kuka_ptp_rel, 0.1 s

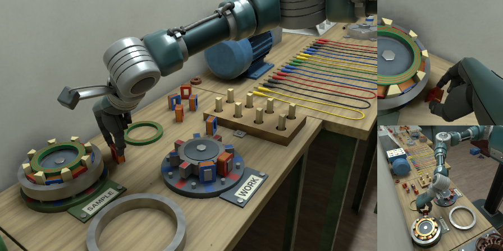R joints 88 6 -102 70 53 -74 90, 664 75 40, 1 1 -100, 96 -28 1, 15, tips 15 25 124, 15 66 126, 7 43 74, -10 40 66, -22 40 59. Torso joints 603. Base. Camera 180 420 418, 54 -66 -51, -79 -60 -6

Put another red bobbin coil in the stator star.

PTP_REL {A1 0.20, A2 0.11, A3 0.11, A4 0.36, A5 0.10, A6 -0.27, A7 0.07}
GRIP(0.0)
SET_thumb({thumb_x 0.4, thumb_y 7.3, thumb_z -1.8})
SET_index({index_x 1.0, index_y -7.0, index_z -1.9})
SET_middle({middle_x 0.0, middle_y -0.7, middle_z -1.4})
SET_ring({ring_x 0.0, ring_y 0.0, ring_z -1.5})
SET_little({little_x 0.8, little_y 0.0, little_z -1.6})
